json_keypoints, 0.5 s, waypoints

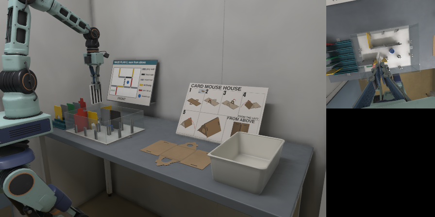R 426 13 262, 0 0 -100, 11 -99 0, 3. Base. Camera -366 -1081 427, 77 60 -23, 61 -79 -2
{"arm": {"points": [425.1, 12.3, 381.8, 424.4, 24.0, 261.9, 426.9, 1.5, 261.8]}, "base": [0.0, 0.0, 0.000]}

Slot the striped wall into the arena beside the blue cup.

{"arm": {"points": [436.2, -24.8, 353.0, 436.6, -14.5, 233.1, 436.7, -34.5, 233.0]}, "base": [0.1, -0.1, 0.000]}
